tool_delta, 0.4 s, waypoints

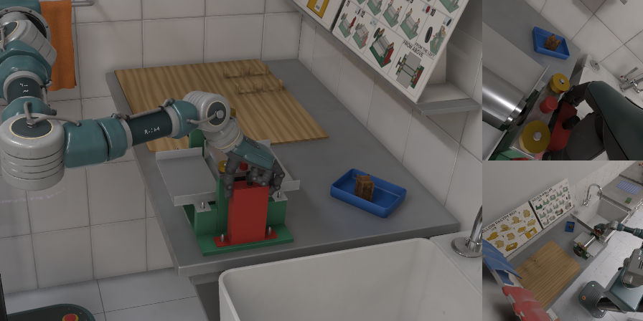R 61 753 1158, 0 100 0, 95 0 31, 70, tips 15 1 124, 24 86 126, 6 86 125, -10 43 56, -22 42 51. Base. Camera 1739, 3 51 86, 100 -6 0

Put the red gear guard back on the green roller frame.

R500500501501500500508t500495500i500506500m500507500r500500500l500500500 B500500500
